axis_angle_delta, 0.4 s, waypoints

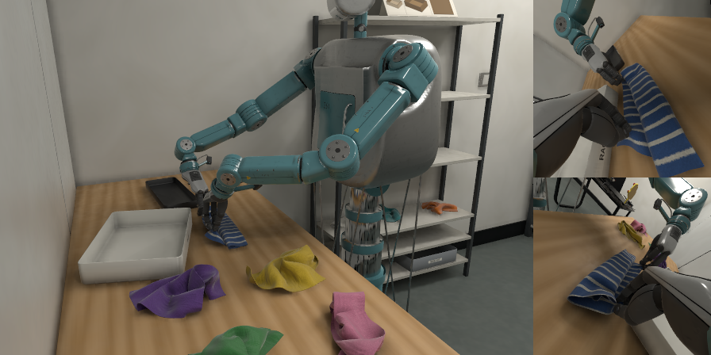R 520 -180 36, 0 1 -100, -5 100 1, 0, tips 14 44 122, 19 56 125, 4 52 123. L 522 0 51, 7 0 -100, -26 97 -2, 0, tips 10 -44 122, 19 -47 123, 3 -53 125. Base. Camera 800 1097 532, -36 -89 -29, -92 38 -2

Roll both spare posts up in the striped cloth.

right position: -0.9 -0.1 1.7; rotation: 0.82 0.57 0.07 0.1; thumb: 0.4 1.8 -0.8; index: 0.1 -1.6 -0.7; middle: 0.1 -0.3 -0.1
left position: -0.9 0.0 1.2; rotation: -0.16 0.99 0.00 0.1; thumb: 0.8 -2.1 -1.0; index: 0.1 1.1 -0.6; middle: 0.1 0.8 -0.4
base: 0.0 0.0 0.0
